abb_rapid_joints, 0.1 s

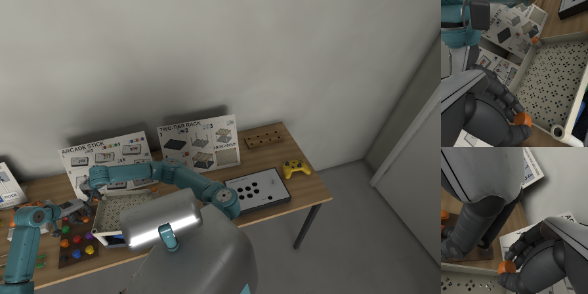R joints 89 4 -60 81 43 -93 47, 596 34 232, 0 -1 -100, 96 26 0, 17, tips 15 30 124, 22 62 125, 4 61 125. L joints 93 39 -60 93 99 -80 -21, 530 121 255, 0 -1 -100, -26 96 0, 17, tips 16 -30 124, 22 -64 125, 4 -61 125. Torso joints 238. Base. Camera -215 117 1207, 44 -49 -75, -77 -64 -3
T_ROB_R: MoveAbsJ [89.4,3.5,-59.5,80.7,42.8,-92.9,46.5], vmax, fine, tool0;
T_ROB_R: g_MoveTo 16.7;
T_ROB_R: Set_thumb [15.2,29.5,124.2];
T_ROB_R: Set_index [22.1,61.6,125.2];
T_ROB_R: Set_middle [4.3,60.7,125.4];
T_ROB_L: MoveAbsJ [92.8,38.5,-60.3,93.2,98.6,-80.2,-21.0], vmax, fine, tool0;
T_ROB_L: g_MoveTo 16.6;
T_ROB_L: Set_thumb [15.8,-30.4,124.1];
T_ROB_L: Set_index [21.5,-63.5,125.1];
T_ROB_L: Set_middle [4.1,-60.6,124.9];
Set_torso [238.2];
Set_base [0.0,0.0,0.0];

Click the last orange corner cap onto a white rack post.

T_ROB_R: MoveAbsJ [89.4,5.5,-58.9,77.1,43.1,-89.4,41.6], vmax, fine, tool0;
T_ROB_R: g_MoveTo 2.0;
T_ROB_R: Set_thumb [17.5,49.6,118.1];
T_ROB_R: Set_index [20.2,49.4,120.6];
T_ROB_R: Set_middle [4.9,54.3,123.0];
T_ROB_L: MoveAbsJ [89.3,42.4,-60.1,99.7,97.3,-77.3,-18.5], vmax, fine, tool0;
T_ROB_L: g_MoveTo 1.5;
T_ROB_L: Set_thumb [18.1,-47.6,119.0];
T_ROB_L: Set_index [20.5,-50.6,121.0];
T_ROB_L: Set_middle [4.0,-55.1,122.8];
